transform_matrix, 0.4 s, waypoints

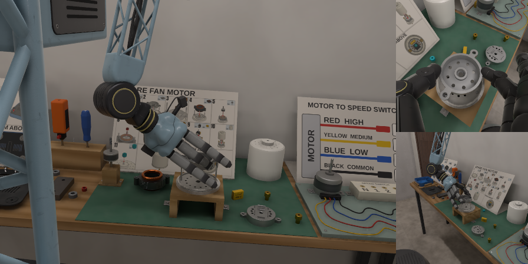R 558 -228 933, 45 -65 -61, -83 -56 -1, 68, tips 0 -48 176, 30 99 175, 0 43 178, -30 101 174. Base. Camera -286 -278 1285, 95 6 -32, 9 -99 6
matrix: 0.339 -0.827 0.448 0.558 -0.510 -0.562 -0.651 -0.228 0.791 -0.008 -0.612 0.933; gripper: 0.068; thumb: 0.000 -0.048 0.176; index: 0.030 0.099 0.175; middle: 0.000 0.043 0.178; ring: -0.030 0.101 0.174
base: 0.000 0.000 0.000

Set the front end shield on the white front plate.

matrix: 0.342 -0.829 0.443 0.558 -0.514 -0.560 -0.650 -0.227 0.787 -0.005 -0.617 0.927; gripper: 0.054; thumb: 0.000 -0.027 0.172; middle: 0.000 0.011 0.170
base: 0.000 0.000 -0.001
